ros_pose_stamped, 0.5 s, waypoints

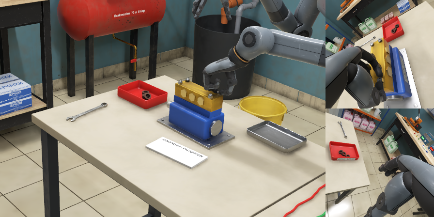R 479 -175 263, 0 0 -100, 100 0 0, 96, tips 17 -13 122, 29 106 123, 6 107 125, -18 107 121. L 478 256 142, -1 0 -100, -91 42 1, 2, tips 16 -32 107, 25 -57 109, 6 -44 70, -13 -40 62. Base. Camera 634 1745 787, 0 -90 -43, -100 -3 5
right_pose: {position: {x: 0.4791, y: -0.1745, z: 0.2632}, orientation: {x: 0.707, y: 0.707, z: 0.000, w: 0.000}}
right_gripper: {position: 0.0960}
right_thumb: {thumb_x: 0.0169, thumb_y: -0.0127, thumb_z: 0.1219}
right_index: {index_x: 0.0291, index_y: 0.1059, index_z: 0.1235}
right_middle: {middle_x: 0.0056, middle_y: 0.1070, middle_z: 0.1246}
right_ring: {ring_x: -0.0180, ring_y: 0.1068, ring_z: 0.1211}
left_pose: {position: {x: 0.4785, y: 0.2559, z: 0.1423}, orientation: {x: 0.539, y: -0.842, z: -0.003, w: 0.003}}
left_gripper: {position: 0.0022}
left_thumb: {thumb_x: 0.0162, thumb_y: -0.0318, thumb_z: 0.1070}
left_index: {index_x: 0.0248, index_y: -0.0569, index_z: 0.1088}
left_middle: {middle_x: 0.0056, middle_y: -0.0441, middle_z: 0.0699}
left_ring: {ring_x: -0.0132, ring_y: -0.0401, ring_z: 0.0617}
base: {forward: 0.0000, left: 0.0000, turn_left: 0.000}

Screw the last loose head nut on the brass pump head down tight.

right_pose: {position: {x: 0.4799, y: -0.1745, z: 0.2629}, orientation: {x: 0.707, y: 0.707, z: 0.000, w: 0.000}}
left_pose: {position: {x: 0.4802, y: 0.2550, z: 0.1413}, orientation: {x: 0.104, y: -0.995, z: 0.000, w: 0.003}}
left_gripper: {position: 0.0000}
left_thumb: {thumb_x: 0.0164, thumb_y: -0.0359, thumb_z: 0.1056}
left_index: {index_x: 0.0243, index_y: -0.0523, index_z: 0.1069}
left_middle: {middle_x: 0.0056, middle_y: -0.0442, middle_z: 0.0677}
left_ring: {ring_x: -0.0133, ring_y: -0.0407, ring_z: 0.0600}
base: {forward: -0.0001, left: 0.0001, turn_left: 0.000}
